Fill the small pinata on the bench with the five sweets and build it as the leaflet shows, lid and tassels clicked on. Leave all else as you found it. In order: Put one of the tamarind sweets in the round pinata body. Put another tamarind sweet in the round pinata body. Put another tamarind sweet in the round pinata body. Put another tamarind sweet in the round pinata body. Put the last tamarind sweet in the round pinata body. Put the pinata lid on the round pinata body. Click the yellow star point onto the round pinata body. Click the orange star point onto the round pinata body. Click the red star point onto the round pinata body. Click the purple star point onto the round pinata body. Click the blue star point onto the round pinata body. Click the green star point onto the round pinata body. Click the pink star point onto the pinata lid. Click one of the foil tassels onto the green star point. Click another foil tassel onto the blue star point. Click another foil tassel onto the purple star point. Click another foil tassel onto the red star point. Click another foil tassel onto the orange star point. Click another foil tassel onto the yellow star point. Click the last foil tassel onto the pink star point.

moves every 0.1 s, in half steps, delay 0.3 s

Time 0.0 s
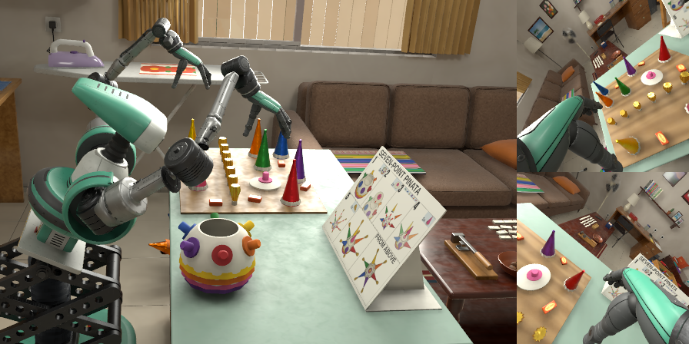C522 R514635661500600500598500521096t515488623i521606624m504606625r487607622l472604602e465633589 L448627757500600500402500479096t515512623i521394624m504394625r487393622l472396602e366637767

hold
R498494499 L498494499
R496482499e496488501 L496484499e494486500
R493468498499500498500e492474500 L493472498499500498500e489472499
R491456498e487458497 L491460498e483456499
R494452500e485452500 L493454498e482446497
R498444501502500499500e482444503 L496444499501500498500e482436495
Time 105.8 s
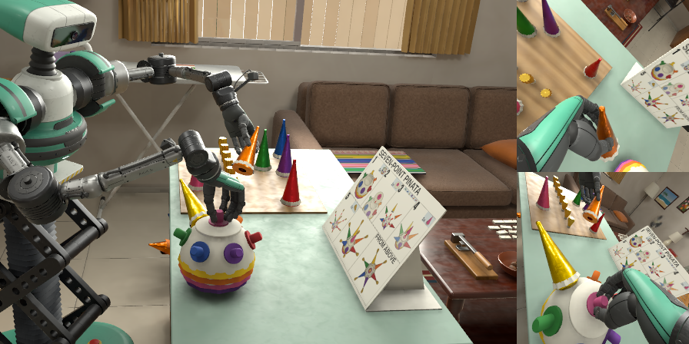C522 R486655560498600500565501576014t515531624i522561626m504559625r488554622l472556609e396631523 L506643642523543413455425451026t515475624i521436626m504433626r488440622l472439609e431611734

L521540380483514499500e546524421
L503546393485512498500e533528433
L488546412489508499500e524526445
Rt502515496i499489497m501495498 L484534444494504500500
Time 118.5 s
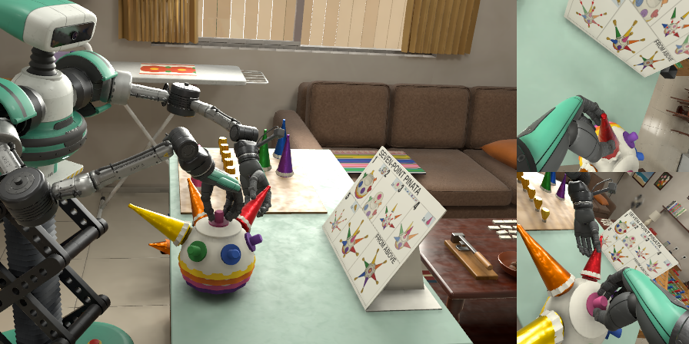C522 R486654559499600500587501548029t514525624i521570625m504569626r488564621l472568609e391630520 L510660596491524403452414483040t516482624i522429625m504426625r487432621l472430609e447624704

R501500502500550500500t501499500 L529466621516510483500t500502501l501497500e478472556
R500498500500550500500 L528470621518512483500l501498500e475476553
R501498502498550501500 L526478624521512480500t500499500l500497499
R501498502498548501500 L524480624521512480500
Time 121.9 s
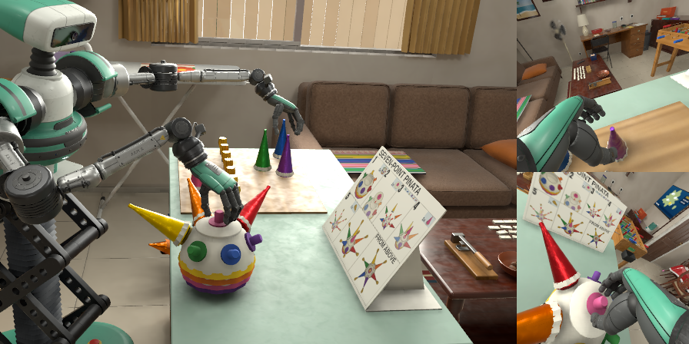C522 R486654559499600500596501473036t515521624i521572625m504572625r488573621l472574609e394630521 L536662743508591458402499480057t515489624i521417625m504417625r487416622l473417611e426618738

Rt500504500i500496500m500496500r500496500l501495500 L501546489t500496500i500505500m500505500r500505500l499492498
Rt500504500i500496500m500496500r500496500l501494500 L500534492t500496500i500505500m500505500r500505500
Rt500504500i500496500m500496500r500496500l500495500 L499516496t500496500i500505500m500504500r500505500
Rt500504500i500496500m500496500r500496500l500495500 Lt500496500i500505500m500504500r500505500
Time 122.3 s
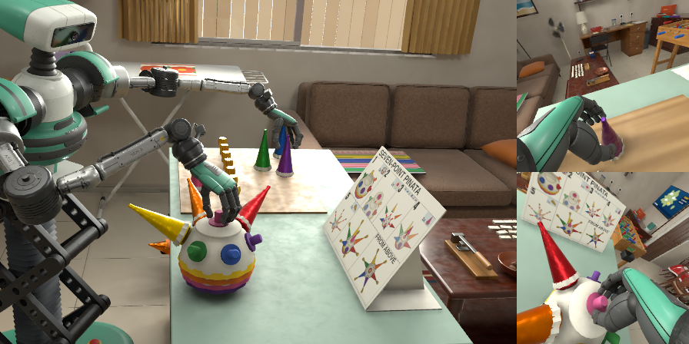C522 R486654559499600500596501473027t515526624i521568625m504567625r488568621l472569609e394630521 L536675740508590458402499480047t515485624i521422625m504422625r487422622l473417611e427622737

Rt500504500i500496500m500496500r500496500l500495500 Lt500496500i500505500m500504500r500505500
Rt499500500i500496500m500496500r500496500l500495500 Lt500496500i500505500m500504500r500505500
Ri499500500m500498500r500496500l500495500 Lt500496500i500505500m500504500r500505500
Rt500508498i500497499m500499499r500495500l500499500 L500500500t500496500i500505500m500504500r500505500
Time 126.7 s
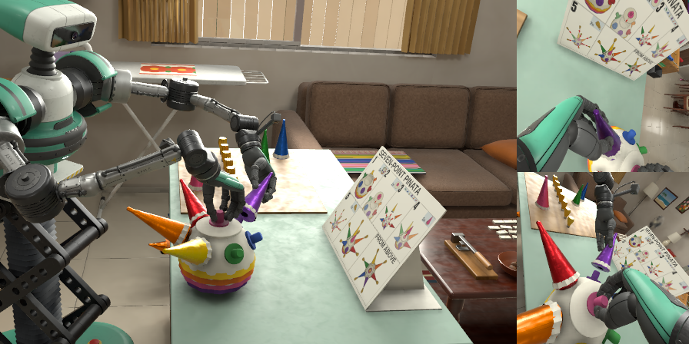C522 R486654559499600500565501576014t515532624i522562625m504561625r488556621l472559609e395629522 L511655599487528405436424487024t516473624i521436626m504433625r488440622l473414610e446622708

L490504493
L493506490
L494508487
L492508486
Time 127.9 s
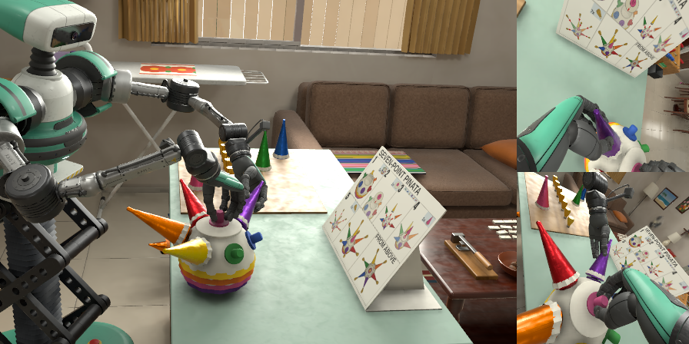C522 R486654559499600500565501576014t515532624i522562625m504561625r488556621l472559609e395629522 L505659592490528404435426485024t516473624i521436626m504433625r488440622l473413610e447623706

Rt501509498i499495499m500497499 L500506500496500501500t501491498i500506498m500503499l500499500
R500500500500504500500t500501500i500501500m500500501 L501508502495500504500t499500500i500500501m500500501l500500501
R501500502500510500500t500499500m500501500r500501500l500501500 L502510506491500505500t500501500i500499500m500499500r500499500l500499500
R500500500500520500500t500499500i500502500m500502500r500502500l500502500 L502510508491502505500t500501500i500498500m500498500r500498500
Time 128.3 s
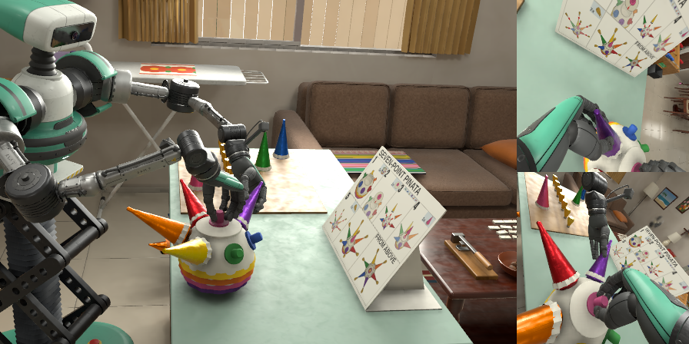C522 R486654559499600500565501576014t515532624i522561625m504561625r488556621l472559609e395629522 L505660592491528404435426485024t517474624i521436626m504433625r488440622l473413610e447623706

R500500500501532502500t500499499i500502500m500503499r500503500l500503500 L506504515493500504500t500501499i500498499m500497499r500497500l500497499
R502500499501542502500t500498500i500503500m500503500r500504500l500504500 L510492528499500502500t499501500i500497500m500496500r500496500l500497499
R500500500500548500500t500492500i500509500m500509500r500513500l500512500 L516476558502496501500t499508500i500488500m500491500r500492500l500492497
R501498502499550498500t500488500i500512500m500512500l500514500 L522464587506494498500t498515500i500484500m500487500r500479500l500488495
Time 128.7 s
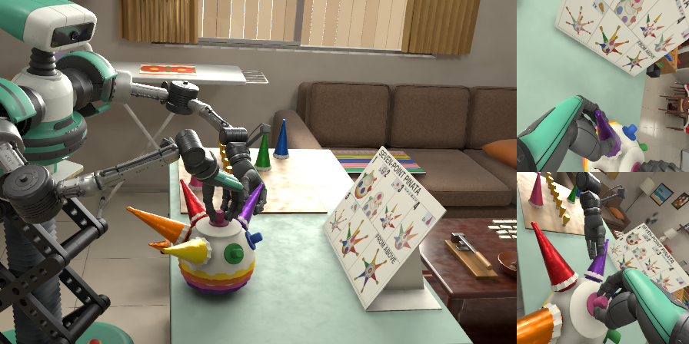C522 R486654559499600500572501569018t515530624i522563625m504562625r488557621l472560609e393629521 L505661593489522403437423490029t517477624i521434626m504432625r488439622l472412610e446625708

R499496502500550500500r500511500l500512500 L526458609510490497500t499517500i500482499m500484500l500489495e474466563
R501496502500550500500r500509500l500509500 L522460616514488498500t499510500r500486500l500491495
R500498500498550501500 L521464619518484499500i500494500r500491500
R500500500498548501500 L517470620518482499500l500498499
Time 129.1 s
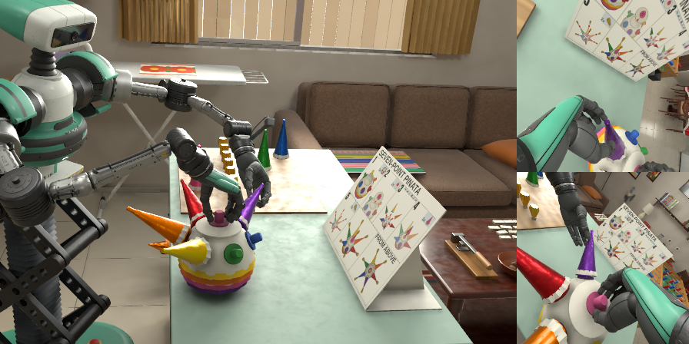C522 R486655559499600500590501544032t515523624i522571626m504570625r488568621l472570610e391630519 L509657604492523403438423487045t516484624i521424626m504424625r488430622l472405607e443624715

R501500502500548500500 L515472622518482499500l500502501
R501500502500548500500e512494507 L513476623520482498500l500503502
R501498502500540500500 L512480623522480498500l500503502
R500498500500528500500 L512482623522478498500l500502501
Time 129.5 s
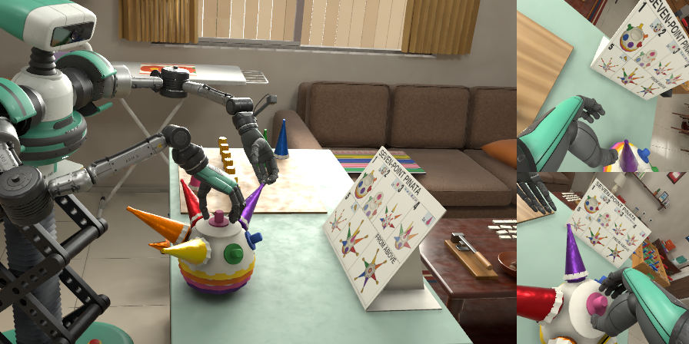C522 R486654559499600499600501506044t514517624i522576625m504576625r487576621l472579610e391629519 L514649632505536407439427469067t515494624i521412625m504412625r488413622l472396602e434616731

R500500500501516502500 L509484622524478497500l500503502
L509488622524478497500l500503502e460482534
L509490622524478497500l500504502
L507492623525476499500l500504502
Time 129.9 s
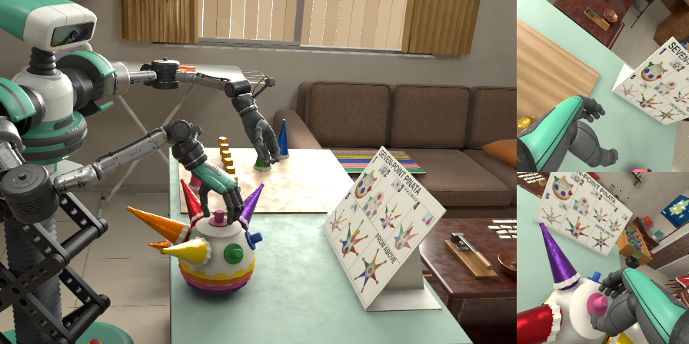C522 R486654560499600500598501480044t514517624i522576625m504576625r487577621l472579610e393629521 L517646658519549415445434449066t515494624i521412626m504412625r488412622l472400605e425613740

L507494623525476499500l500504502
L507496623526476497500
L507498623526476497500l501504501
L507500623524476497500l501504501
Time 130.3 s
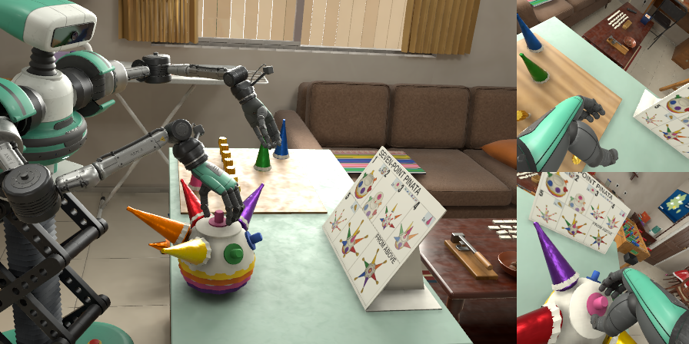C522 R486654559498600500598502479044t514517624i522576625m504576625r487577621l472579610e394629521 L519644681531561427452444433066t515494624i521412626m504412625r488412622l472404607e419611744

L507502623524476497500
L507504621524476497500
L507504621524476497500l500501501
L507506621524476497500l499500500
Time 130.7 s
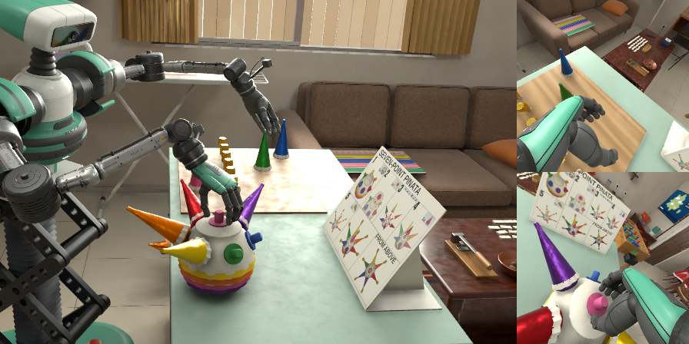C522 R486654560498600500598502479044t514517624i522576625m504576625r487577621l472579610e394629521 L521644711544573448466460415066t515494624i521412626m504412625r488412622l473410608e412610748

L507508621522478498500
L509510622522478498500
L509514622520480498500
L509518620520480498500l501501501
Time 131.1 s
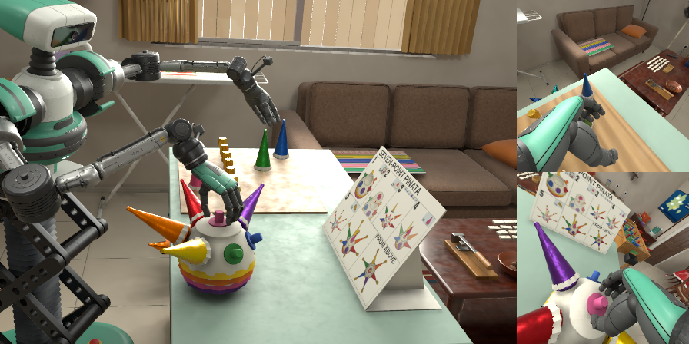C522 R486654560498600500598502479044t514517624i522576625m504576625r487577621l472579610e394629521 L523646737552579469480476405066t515494624i521412626m504412625r488412622l472411609e409611750

L509520620520482497500
L510524618518484497500l501500500
L512532603514486498500l500499500e522502490
L514540581512488499500
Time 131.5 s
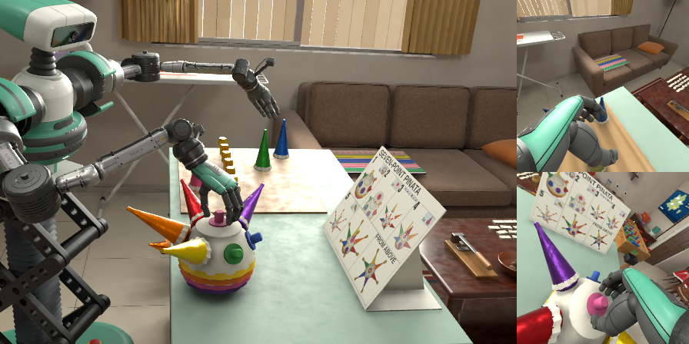C522 R486654560498600500598502479044t514517624i522576625m504576625r487577621l472579610e394629521 L524649763556582488494490401066t515494624i521412626m504412625r488412622l472410609e410612749

L513532546
L509526516
L506514498
hold
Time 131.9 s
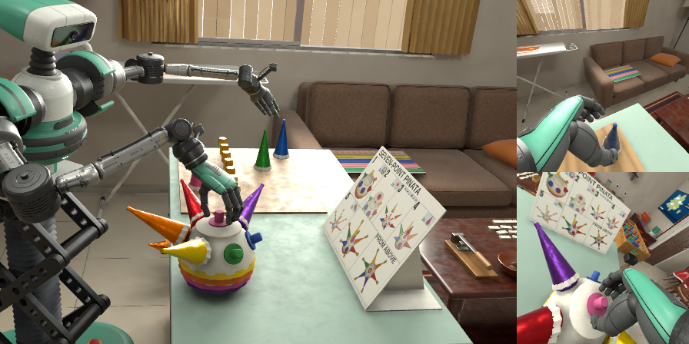C522 R486654560498600500598502479044t514517624i522576625m504576625r487577621l472579610e394629521 L527655782557582500502499400066t515494624i521412626m504412625r488412622l473410609e414612747

hold
hold
R498500499499500498500t500503500i499497500m500497500r500498500l500499500 L508518500t500496500i500502500m500503500r500502500l500503500
Rt500505500i499495500m500495500r500495500l500496500 L515538500502500499500t500494500i500504500m500505500r500504500l500505500
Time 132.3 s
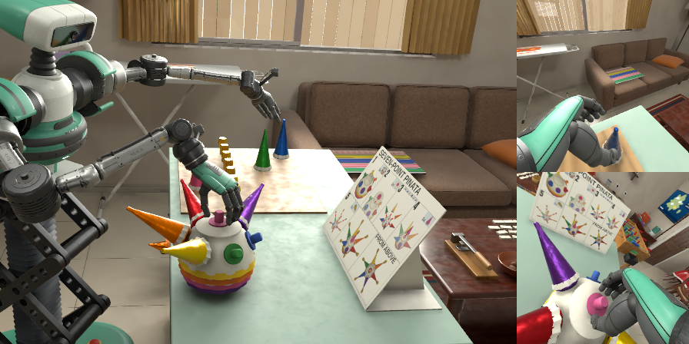C522 R486654560498600500598502479044t514517624i522576625m504576625r487577621l472579610e394629521 L528658784558582502503500400066t515494624i521412626m504412625r488412622l472410609e416613746

Ri500495500 L518554499i500504500l500505500
Rt500504500i500495500m500495500r500495500l500496500 L519558501t500495500i500504500m500505500r500504500l500505500
Rt500503500i500495500m500495500r500496500l500496500 L519558501t500496500i500505500m500505500r500505500l500506500
Rt500503500i500495500m500495500r500496500l500496500 L517554501t500496500i500505500m500505500r500505500l500506500
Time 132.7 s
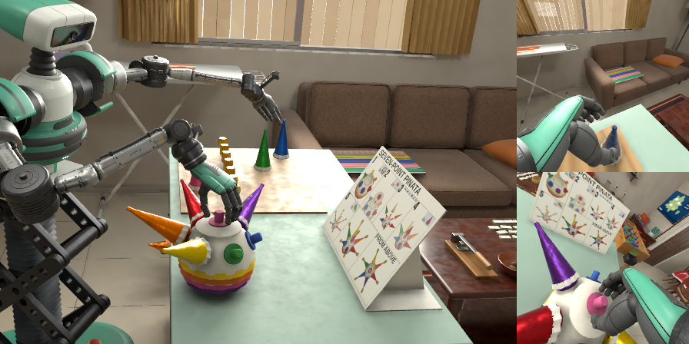C522 R486654559499600500598501479039t515519624i521574625m504573625r488575621l472578610e393629521 L529662784557582502503500400062t515491624i521414626m504415625r488414622l473413609e418614745

Rt500503500i500495500m500495500r500496500l500495500 L515542500t500496500i500505500m500505500r500505500l500505500
Rt500503500i500495500m500495500r500496500l500495500 L510530499t500496500i500505500m500505500r500505500l500506500
Rt500503500i500495500m500495500r500496500l501494500 L504516499t500496500i500505500m500505500r500505500l500506500
Rt500503500i500494500m500495500r500496500l501494500 Lt500496500i500505500m500504500r500506500l500505500
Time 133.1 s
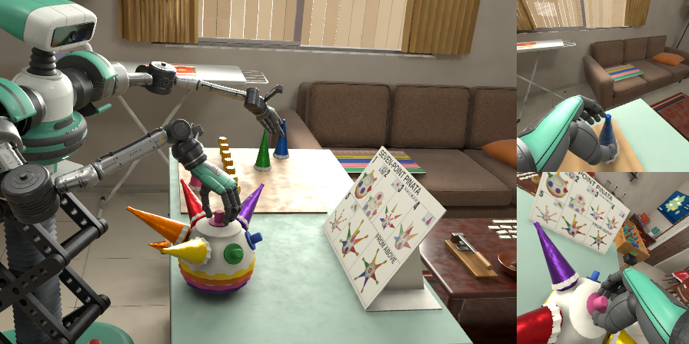C522 R486654559499600500598501479028t515524624i521567625m504567625r488568621l472572610e393629521 L534676785558582502503500400049t515485624i521420626m504421625r488420622l473421609e426619739

Rt500504500i500494500m500495500r500496500l500494500 Lt500496500i500506500m500504500r500506500l500505500
Rt500504500i500499499m500495500r500496500l500494500 Lt500496500i500506500m500504500r500506500l500505500
Rt500501500i500500499m500495500r500496500l500494500 Lt500496500i500506500m500504500r500506500l500505500
Rt500504499i500495498m500499499r500492500l500493500 Lt500496500i500506500m500504500r500506500l500505500
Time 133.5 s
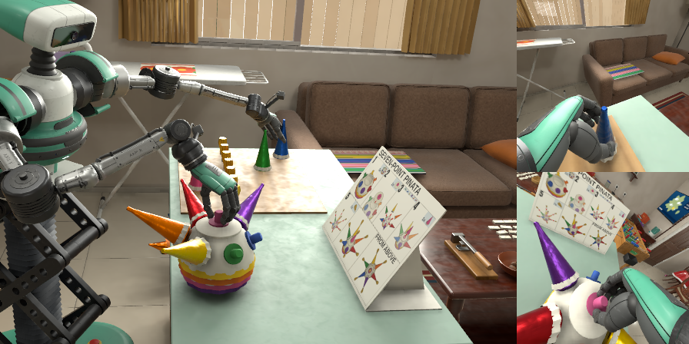C522 R486654559499600500598501479020t515527624i521562626m504561625r488564621l473566610e393629521 L534679785558582502503501400040t515481624i521426626m504427625r488425622l472427609e427620737

Rt501511497i500490498m501498498 Lt500496500i500506500m500504500r500506500l500505500
Rt501514496i499490498m501497498 Lt500501500i500506500m500499500r500506500l500505500
L500498500t500497499i500502499m500501499l500502500
R498498501500492500500i499490497m500495498r500498500 L499488498t501488498i500505498m500502499
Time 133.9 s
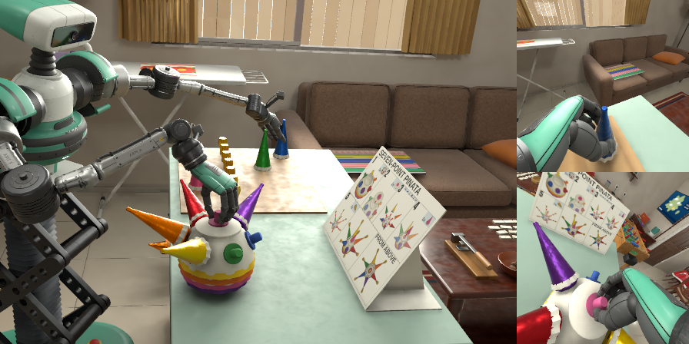C522 R486654559499600500598501479016t515528624i521560625m503559626r487557622l472557610e393629521 L534679785558582502503501400030t515477624i521434626m504431625r488434622l472433609e427620737

R498498499500480500500t501513497 L502474491498500501500t501483496i499506498m500504499
R498498499500466500500 L506456463494502500500t501487497i499505498
R498500499500456500500t501514496 L511444428490506501500t501488497i499507498m500505499
R499500498500452500500t501517495i499489496 L512444403488510501500t501488497i500509497r500500499e485472513
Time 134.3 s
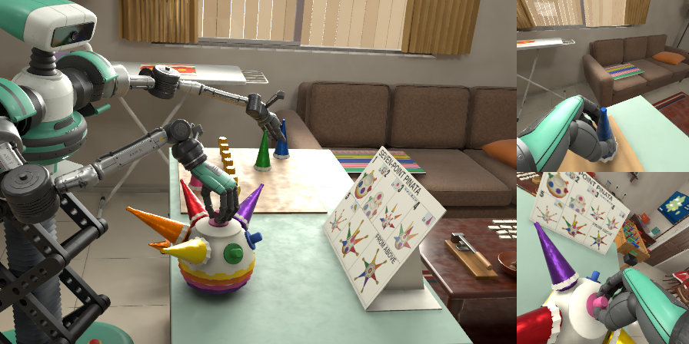C522 R486654559499600500598501481015t515530624i521560626m504559625r488554621l472555610e393629520 L535678784558582502503501400029t515477624i521436625m504431625r488439622l472437609e427620738

R499498498502450499500 L513450389484514502500t501486496i500510497m500506498
R499498498501450498500t499519494i499487496m501495498 L511458383482514501500t501484496i500511497
R500500500499452498500i499487495 L510462379482514501500t501483496m500507498
R500498500500454500500 L506464380480516502500t501482496i499511497m500508498r500501500l500501500
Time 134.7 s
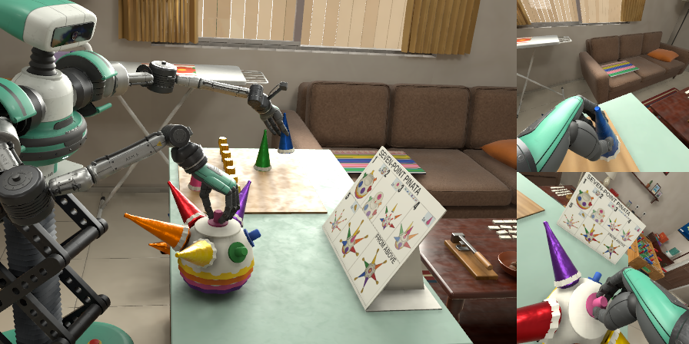C522 R486654559498600499600502510014t517530624i521560626m504558625r488552621l472555610e391629519 L537668772557582495499495400026t516474624i521435625m504431625r488439622l472436609e424616740

R500500500500458500500 L504466379478518502500t501482495
R499500498500460500500 L504468379478518502500
R500500500500460500500 L501470377478518502500e516488489
R500500500500458500500 L499472376476518503500
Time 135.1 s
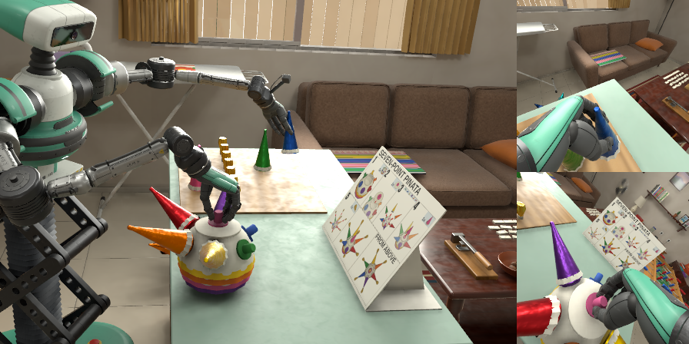C522 R486654559499600500590501543014t517530624i521560626m504558625r488552621l472555610e390629519 L538660746556580479490482402025t515474624i522436625m504431625r488439621l472436609e424613741

R500500500500460500500 L497472376476518503500
R500500500500468500500t497518494 L495476379476520503500
R500500500500478500500 L493478379476520503500
R498500501500496500500 L491478380476520503500t501484496m501508497l500501500
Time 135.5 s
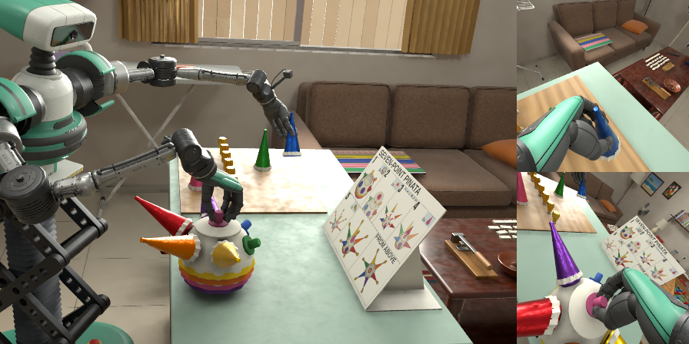C522 R486654559499600500571501570014t517530624i521560626m504558625r488552621l472555610e394629522 L538653717550575458477464409025t515473624i521436625m504431626r488439621l472437609e427612738

R498500501500512500500 L488480377476520503500t500486497i499510498e521496480
R498500499500514500500 L487482377476518503500t500487497i499509498e519494480
Re496494493 L485484378476518503500m500507498
L483486378476518503500t501487497i500507498
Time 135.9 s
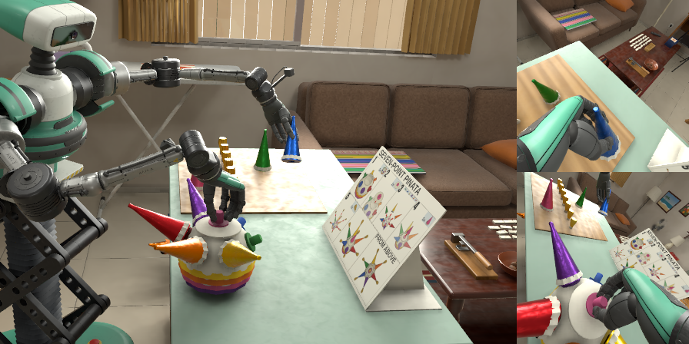C522 R486654559499600500564500577014t516530624i521560626m504558625r488552621l472555610e395629522 L537648691542567439466449421025t515474624i521436625m504431625r488439621l472438609e431612735

L481488379475518501500t501485496i500508497
L478494377475518501500t501487497i500507498
L474498378478518502500i499507498
L472500377478518502500
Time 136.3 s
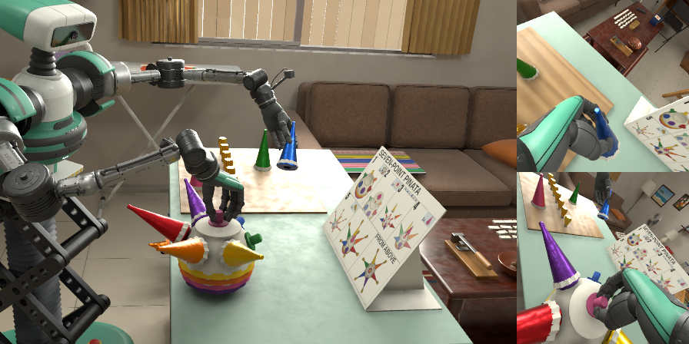C522 R486654559499600500567501574014t515530624i521560626m504559625r488552621l472555610e394628521 L534645668533558425459438434025t515475624i521437626m504432625r488439621l472438609e434611731

L468506378480516502500e523510464
L465512381480514502500t501486497i499508498e521510465
L459518383482514501500t502484495i499509497m501507497e521514463
L456528386482514501500t502482495i500510497m501508497
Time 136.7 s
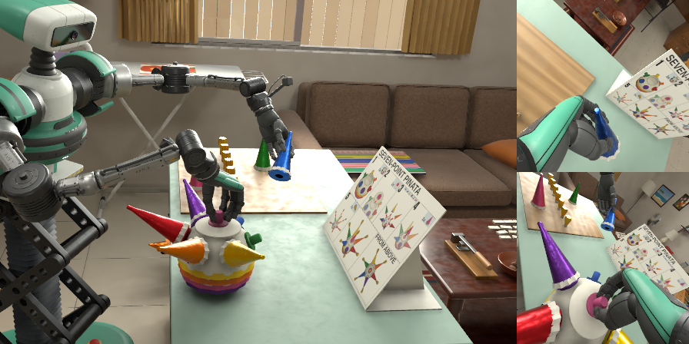C522 R486654559499600500567500574014t515530624i521560626m504559625r488552621l472555610e394628521 L527644639521543412452426453025t515475624i521436626m504432625r488439621l472438609e440615722

L453534391484512500500t502481495i500511497
L454540403486510502500
L459540418488508501500t501484496i499509497
L470530446t501482495
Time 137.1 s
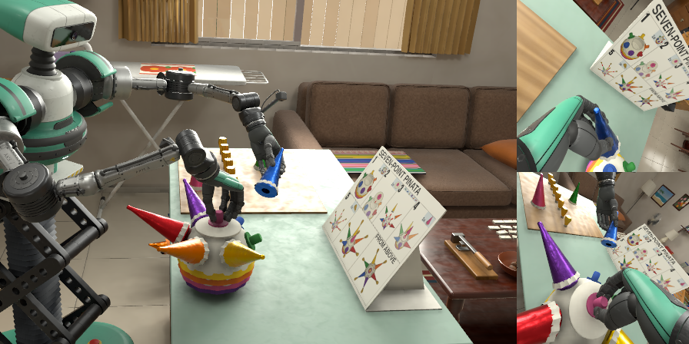C522 R486654559499600500567500574014t515530624i521560626m504559625r488552621l472555610e394628521 L518648614512531406448421468025t515474624i521437625m504432625r488439621l472438609e444619714

L482518472498502501500t501487497i499507498m500507498
Lt501486497
L498502499t501487497
L500500500
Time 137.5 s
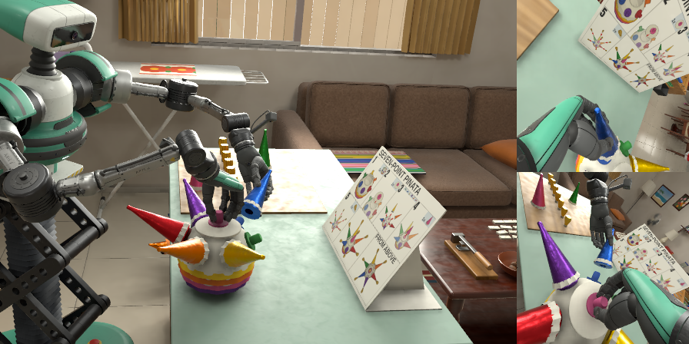C522 R486654559499600500567500574014t515530624i521560626m504559625r488552621l472555610e394628521 L511655600507525403448418475025t515474624i521437625m504432625r488439621l472438609e446624710

hold
L500500500500502500500
L501500498504506501500
L502498493509512502500e508486483
L501496489511514503500
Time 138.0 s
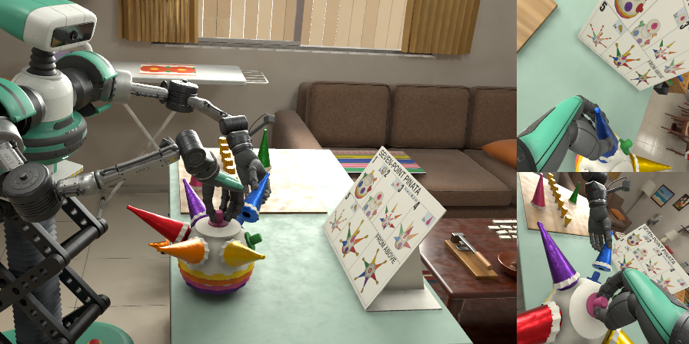C522 R486654559499600500567500574014t515530624i521560626m504559625r488552621l472555610e394628521 L510655598506525403448418476025t515475624i521436626m504432625r488439621l472438609e446624709

Rt501518494i499488496m500493497 L501498489511514503500
L497502490
L497502490
L495506489
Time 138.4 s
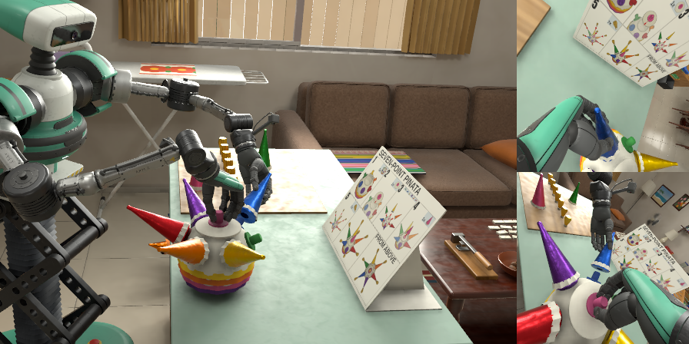C522 R486654559499600500567500574014t515530624i521560626m504559625r488552621l472555610e394628521 L510656597497531405447419475025t515475624i521436626m504432625r488439621l472438609e447622705

L492508488
L492510488
L490510486
L489510482
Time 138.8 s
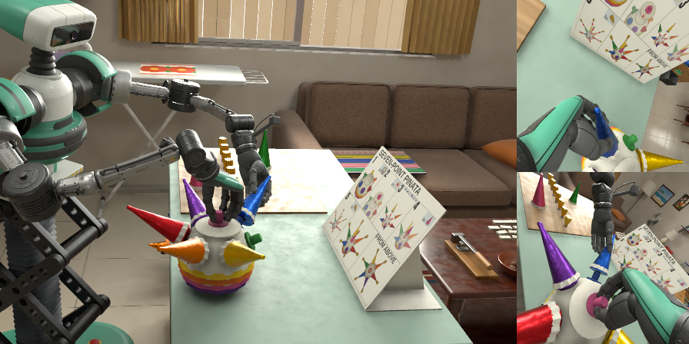C522 R486654559499600500567500574014t515530624i521560626m504559625r488552621l472555610e394628521 L509657595496532405447419475025t515475624i521436626m504432625r488439621l472438609e448622703

L488512480
L491512482
L492510488
L494506493
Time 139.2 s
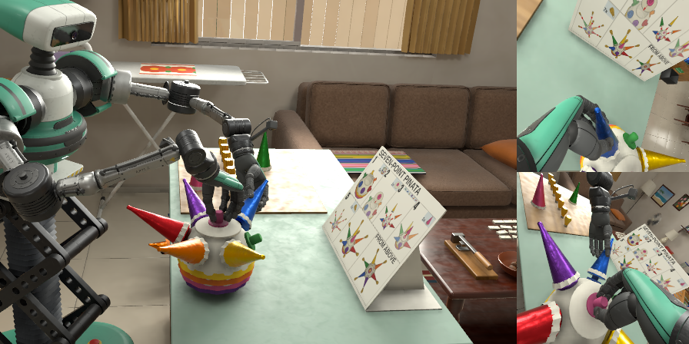C522 R486654559499600500567500574014t515530624i521560626m504559625r488552621l472555610e394628521 L507659591496532405447419475025t515475624i521436626m504432625r488439621l472438609e448623701

Lt500486497m501507497
Lt500484496i499509497m501508497
Lt500482495i499510497
L499502496t500480494
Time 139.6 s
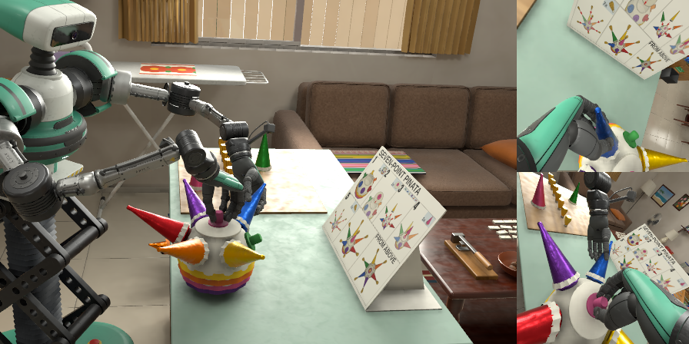C522 R486654559499600500567500574014t515530624i521559626m504558625r488552621l472555610e394628521 L506660590496532405447419475025t516475624i521437626m504432625r488440621l472438609e448624701

Rt501514496i500491497m500495498 Lt500485496i500507498m500506498
R502498501500502500500t500505499i500497499m500498499 L500504500497500503500t500495499i500502499m500502499
R502500499500504500500t500499500i500501500m500501500r500501500l500501500 L501506504493500504500t500501500i500499500m500499500r500499500
R500500500500510500500t500499500i499502500m500502500r500502500l500502500 L504508505491500505500t500502500m500499500r500498500l500498500
R500500500500518500500t500499500i500502500m500502500r500503500l500503500 L505508509491500507500t500501500i500498500m500498500r500497500l500497500
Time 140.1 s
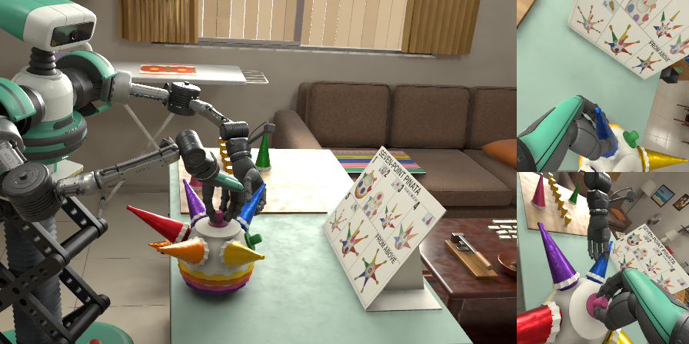C522 R486654559499600500568500574014t515529624i521559626m503558625r488552621l472555610e394628521 L506660590496531405447419476025t516475624i521437625m504432625r488440621l472438609e448624701

R500498500500532500500t500498500i500502500m500503500r500503500l500503500 L507502517t500501500i500497500m500497500r500497500l500496500
R500498500500544500500t500495500i500507500m500507500r500507500l500507500 L508490529t500504500i500492500m500494500r500493500l500493500
R500500500500548500500t500490500i500512500m500512500r500517500l500515500 L517474560504498499500t499509499i500486500m500489500r500485500l499483500e492480540
R498500501500548500500t501489500i500513500m500514500l500518500 L523460591508494498500t499516499i500483500m500485500r500480500l498479500e487470558
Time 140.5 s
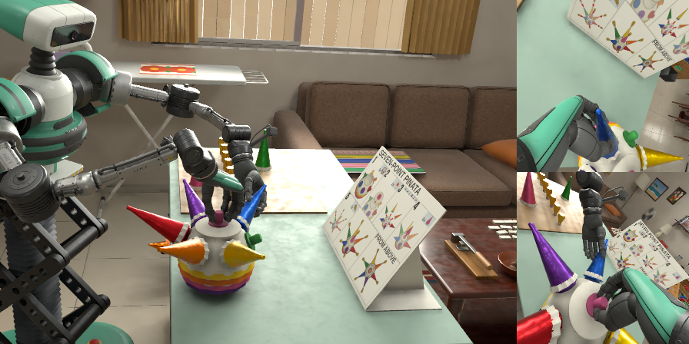C522 R486654559499600500577501564019t514527624i521562626m503561625r488555621l472558610e392628520 L507661592495526404450416480031t516479625i521435625m504430625r488437621l472436609e447626703

R498498501500548500500t501494500l501512500 L525454613513490494500t499513500i500484500m500486501r500483501l500484500e479464568
R498496501500550500500r500509500l501508499 L519458621519488495500t500508500m500492500r500488500l502492500
R501498502498550501500r500506500 L512466625523486494500t500502500m500497500
R500500500498550501500m501500500 L508474626523486494500
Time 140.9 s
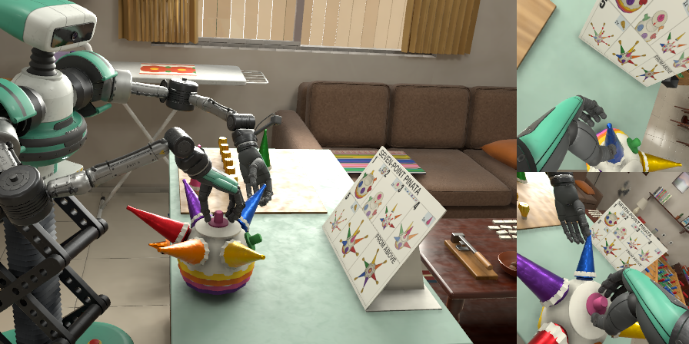C522 R486654559499600500594501533043t515517624i521575626m503575625r487571621l472575610e390628518 L511655608500531405450418473061t515492624i521417626m504415625r488418622l470415609e444621713

R500500500500548500500 L505478629525484493500l500497499
R500500500500546500500 L501482631527482492500
R501498502500538500500 L497486630529480492500e455476554
R500498500500530500500 L495490630531480493500e450478553
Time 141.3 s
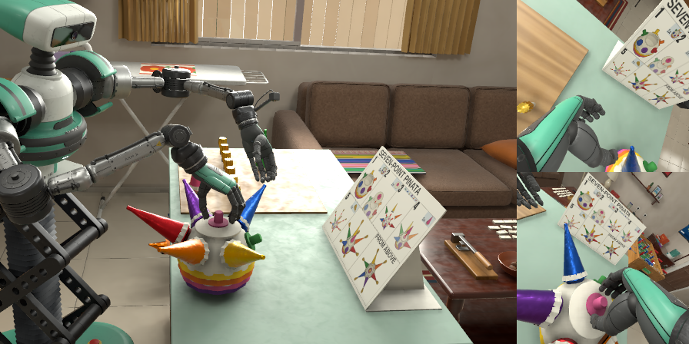C522 R486654559499600500600501498044t515517624i521576626m504577625r487577621l473579609e391628519 L514649635511546412450426455067t515494624i521413625m504412625r488412622l473412609e437616727

L492492629531480493500e451484547
L492496629531480493500e452490543
R500498500 L492496627531480491500
L490502627531478491500
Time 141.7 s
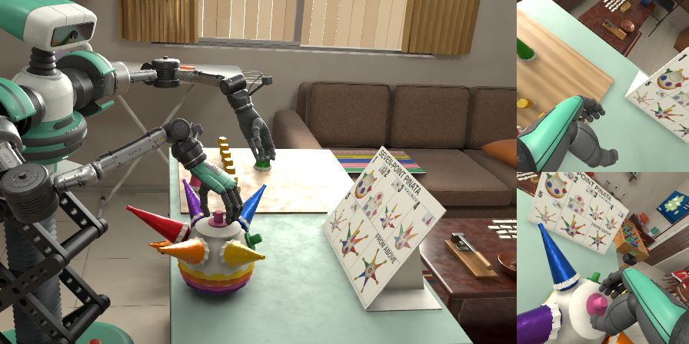C522 R486654559499600500597501477044t515517624i521576626m504576625r487577621l473579609e393628520 L514648663526562426454441434067t515494624i521413625m504412625r488412621l472409609e426612739

R500498500500500500500 L488500630531478491500
L488502630531480491500
R498500501 L488504628531480491500
L490506627529480492500
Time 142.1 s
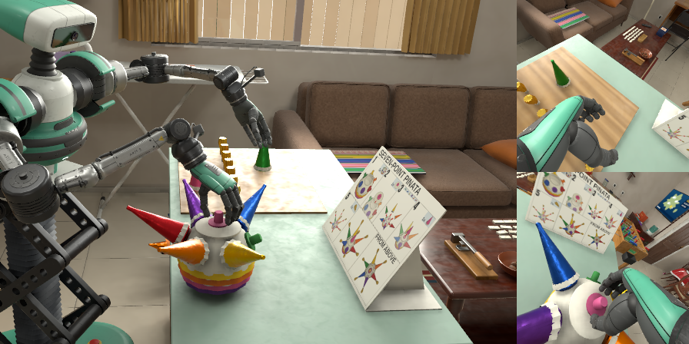C522 R486654559499600500597501477044t515517624i521576626m504576625r487577621l473579609e393628520 L512648690540574446463460417067t515494624i521413625m504412625r488412621l472409609e415611746

L489508625528480494500
L490508627528482494500
L490512627525484493500
L491516625523484494500
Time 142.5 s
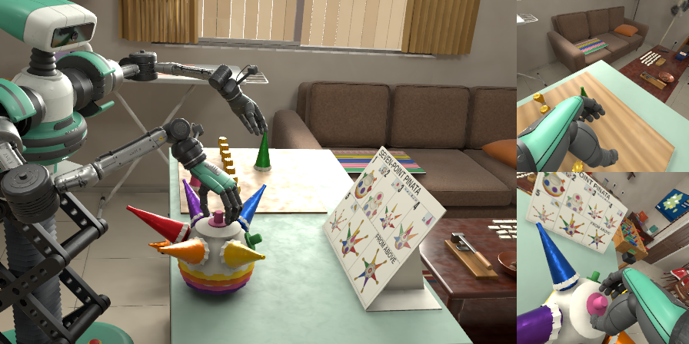C522 R486654559499600500597501477044t515517624i521576626m504576625r487577621l473579609e393628520 L510649718550581469473480406067t515494624i521413625m504412625r488412621l472409609e405611751

L496526611519486495500
L500532591513490496500
L505532555508494498500
L505526519504496499500
